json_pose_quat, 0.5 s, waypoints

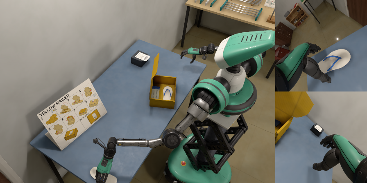R 482 -288 153, 31 13 -94, 87 35 34, 73, tips 15 3 124, 21 91 125, 4 90 125, -13 91 122, -27 92 108. L 279 798 64, 0 0 -100, 29 -96 0, 96, tips 15 12 123, 21 -106 124, 4 -107 125, -12 -107 122, -28 -105 102. Base. Camera -290 1103 1462, 46 -49 -74, -72 -69 0
{"right": {"position": [0.482, -0.288, 0.153], "rotation": [0.095, 0.551, 0.817, 0.144], "gripper": 0.073, "thumb": [0.015, 0.003, 0.124], "index": [0.021, 0.091, 0.125], "middle": [0.004, 0.090, 0.125], "ring": [-0.013, 0.091, 0.122], "little": [-0.027, 0.092, 0.108]}, "left": {"position": [0.279, 0.798, 0.064], "rotation": [0.001, 0.989, 0.145, 0.002], "gripper": 0.096, "thumb": [0.015, 0.012, 0.123], "index": [0.021, -0.106, 0.124], "middle": [0.004, -0.107, 0.125], "ring": [-0.012, -0.107, 0.122], "little": [-0.028, -0.105, 0.102]}, "base": [0.000, 0.000, 0.000]}

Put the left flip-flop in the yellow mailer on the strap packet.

{"right": {"thumb": [0.015, 0.002, 0.124], "index": [0.021, 0.090, 0.125], "ring": [-0.012, 0.090, 0.122]}, "left": {"position": [0.280, 0.799, 0.024], "rotation": [0.001, 0.990, 0.140, 0.001], "gripper": 0.082, "thumb": [0.015, -0.001, 0.124], "index": [0.021, -0.094, 0.126], "middle": [0.004, -0.098, 0.125], "ring": [-0.012, -0.099, 0.122], "little": [-0.028, -0.101, 0.104]}}
